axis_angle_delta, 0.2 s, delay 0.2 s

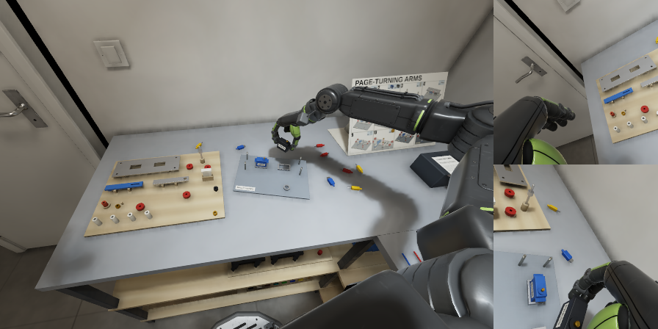R 539 -363 133, -2 3 -100, 92 40 -1, 44, tips 15 17 124, 23 77 125, 7 75 125, -10 43 56, -22 42 51. L 378 272 375, 0 0 -100, -100 0 0, 96, tips 15 12 123, 21 -106 124, 4 -106 125, -13 -107 122, -28 -104 102. Base. Head -23 46. Camera 96 -32 579, 64 -27 -72, -39 -92 0

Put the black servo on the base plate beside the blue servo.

right position: 1.3 -1.7 -2.0; rotation: 0.02 0.04 1.00 17.7; gripper: 2.9; thumb: 0.1 1.1 -0.2; index: -0.1 -0.7 -0.1; middle: 0.0 -0.4 -0.1; ring: 0.0 0.0 0.0; little: 0.0 0.0 0.0
base: 0.0 0.0 0.0
